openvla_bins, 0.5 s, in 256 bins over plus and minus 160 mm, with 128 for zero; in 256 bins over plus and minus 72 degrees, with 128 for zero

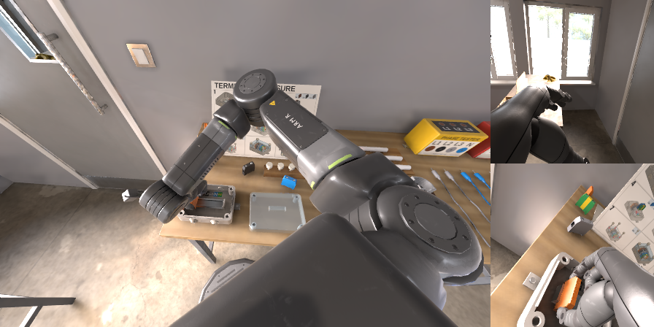R -178 120 562, -1 63 78, 8 -77 63, 27, tips 14 18 124, 15 74 125, 6 45 62, -10 43 56, -22 42 51. L -536 111 43, -33 -11 94, 93 12 34, 96, tips 15 12 123, 21 -106 124, 4 -106 125, -13 -107 122, -28 -104 102. Base. Head -32 50. Camera 555, 1 -63 -77

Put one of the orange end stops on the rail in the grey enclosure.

128 121 121 128 128 128 31 128 128 128 128 128 128 128 128 128 128 128 128 128 128 128 128 128 129 128 128 128 255 128 128 128 128 128 128 128 128 128 128 128 128 128 128 128 128 128 128 128 128
